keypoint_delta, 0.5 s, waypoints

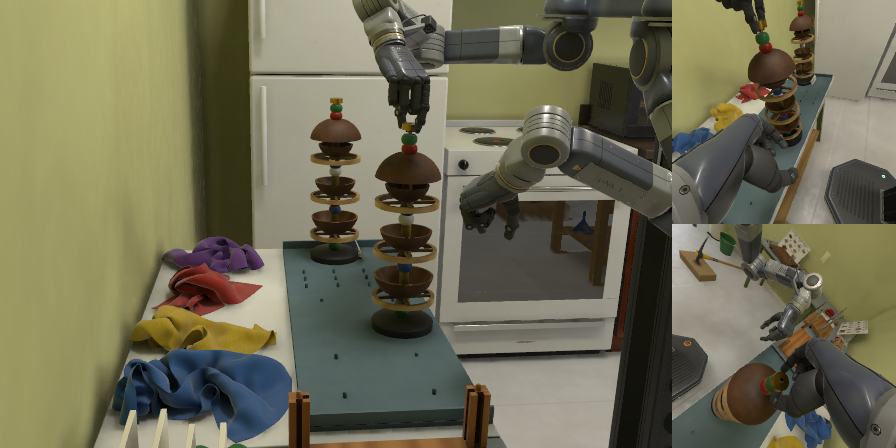R 136 195 1314, 0 100 0, 43 0 -90, 20, tips 15 22 124, 15 71 126, 6 43 74, -10 40 66, -21 39 59. L 269 348 1166, 26 91 34, 79 0 -62, 19, tips 15 -23 125, 16 -71 125, 6 -43 74, -10 -40 66, -22 -39 60. Base. Camera 601, 0 28 96, 100 -1 0

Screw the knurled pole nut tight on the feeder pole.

R501500501498500500500501501t500500500i501500500m500500501r500500499l500500500 L501500500496499503503499498t500500500i500500500m500500500r500500500l500500500 B500500500
